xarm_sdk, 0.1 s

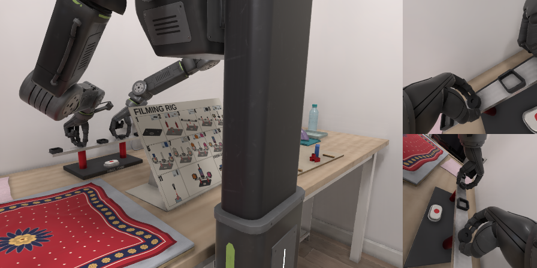R 595 -99 111, 0 -1 -100, 49 87 -1, 28, tips 13 19 104, 20 59 106, 5 59 106, -8 33 55, -18 33 50. L 585 73 113, 0 -1 -100, -98 -19 0, 27, tips 12 -19 104, 20 -59 105, 5 -59 105, -8 -34 55, -18 -33 50. Base. Camera -362 472 356, 66 -72 -22, -74 -67 1
right.set_servo_cartesian([595.2, -98.6, 111.5, -179.2, 0.3, 150.7])
right.set_gripper_position(291)
right.move_thumb(12.7, 18.9, 104.3)
right.move_index(20.3, 59.2, 105.7)
right.move_middle(5.0, 59.0, 105.6)
right.move_ring(-7.9, 33.2, 55.3)
right.move_little(-18.2, 33.0, 49.8)
left.set_servo_cartesian([585.2, 73.5, 113.0, 179.8, -0.4, -79.1])
left.set_gripper_position(285)
left.move_thumb(12.2, -19.3, 104.4)
left.move_index(19.7, -58.9, 105.4)
left.move_middle(5.0, -58.9, 105.1)
left.move_ring(-8.4, -33.8, 55.4)
left.move_little(-18.2, -32.8, 49.6)
base.move(0.0, 0.0, 0.0)

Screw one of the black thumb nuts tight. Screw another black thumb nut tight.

right.set_servo_cartesian([594.3, -98.0, 111.2, -180.2, -0.1, 172.9])
right.set_gripper_position(213)
right.move_thumb(12.6, 22.7, 104.3)
right.move_index(20.2, 56.3, 105.6)
right.move_middle(5.0, 53.8, 105.1)
right.move_ring(-7.9, 33.9, 54.9)
right.move_little(-18.0, 33.0, 49.2)
left.set_servo_cartesian([585.2, 72.5, 113.1, 180.0, 0.3, -56.7])
left.set_gripper_position(223)
left.move_thumb(12.2, -23.1, 104.3)
left.move_index(19.8, -56.9, 105.4)
left.move_middle(4.9, -56.2, 104.6)
left.move_ring(-8.3, -34.1, 55.2)
left.move_little(-18.0, -32.8, 49.1)
